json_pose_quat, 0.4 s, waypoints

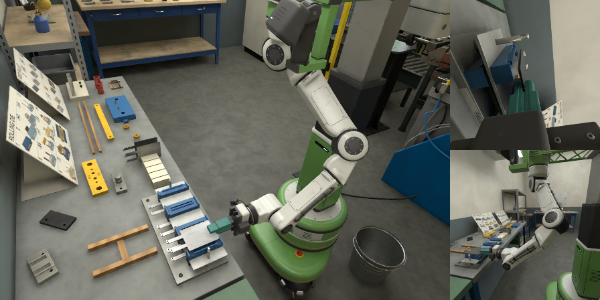R 691 225 71, 100 -2 0, 0 0 100, 3. Base. Camera 976 741 841, -41 -68 -61, -87 48 5
{"arm": {"position": [0.691, 0.225, 0.071], "rotation": [0.506, 0.504, 0.495, 0.495], "gripper": 0.003}, "base": [0.000, 0.000, 0.000]}

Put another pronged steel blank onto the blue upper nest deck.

{"arm": {"position": [0.690, 0.225, 0.068], "rotation": [0.506, 0.503, 0.494, 0.496], "gripper": 0.000}}
